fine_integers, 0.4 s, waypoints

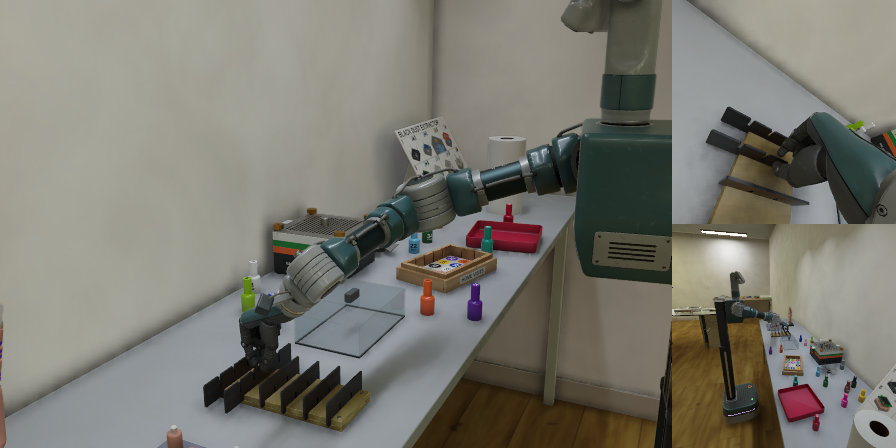R 616 149 941, 8 -2 -100, 96 -27 8, 1, tips 15 35 125, 16 59 126, 6 44 75, -10 40 66, -22 39 60. Base. Camera 108 1100 1488, 34 -90 -27, -94 -35 -2
61572,14893,94138,24559,18532,706,93,1524,3535,12492,1601,5892,12605,649,4363,7467,-1010,4018,6594,-2166,3907,5959,0,0,0

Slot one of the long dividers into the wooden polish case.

61545,14812,93005,24556,18533,709,0,1522,4467,12297,1739,4867,12417,648,4361,7369,-1011,4018,6544,-2138,3899,5994,-5,-12,0
